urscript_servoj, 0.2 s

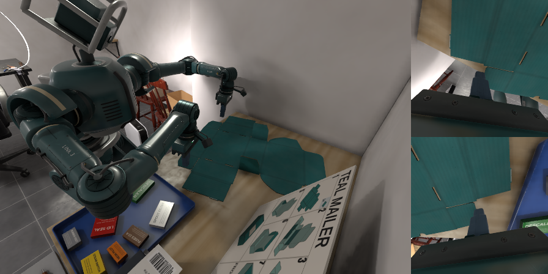R joints 80 25 -79 109 -92 99 89, 379 -50 41, -7 1 -100, -11 -99 0, 0. L joints 79 68 -76 103 -91 98 29, 424 353 42, -8 0 -100, -11 -99 1, 0. Torso joints 254. Base. Camera 593 -534 512, -23 79 -56, 96 29 1
servoj([1.4004, 0.4404, -1.3845, 1.9047, -1.6119, 1.7255, 1.5580]) # right
rq_move(255) # right
servoj([1.3732, 1.1785, -1.3249, 1.7996, -1.5802, 1.7157, 0.5078]) # left
rq_move(255) # left
set_torso([0.254])
set_base([0.000, 0.000, 0.0000])

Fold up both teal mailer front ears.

servoj([1.3674, 0.4427, -1.4113, 1.9068, -1.6447, 1.7014, 1.5560]) # right
rq_move(254) # right
servoj([1.3370, 1.1842, -1.3398, 1.8047, -1.6026, 1.6782, 0.5055]) # left
rq_move(253) # left
